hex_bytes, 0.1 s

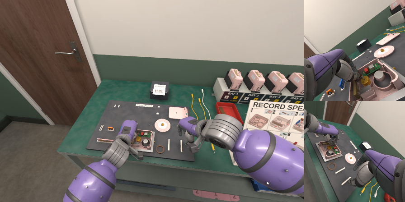R 129 488 277, 0 100 0, -37 0 93, 17, tips 15 24 124, 15 69 126, 7 43 74, -10 40 66. L -85 575 367, 6 90 44, -10 44 -89, 0, tips 20 -37 125, 20 -49 120, 6 -44 74, -10 -40 66. Base. Head 5 45. Camera 624, 0 70 71, 100 0 0

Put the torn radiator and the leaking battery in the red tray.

800800800800800800BFB8007DA80080081A800800800800800800800800800800800800800FFF800800800800800800800800800800800800800800800800800
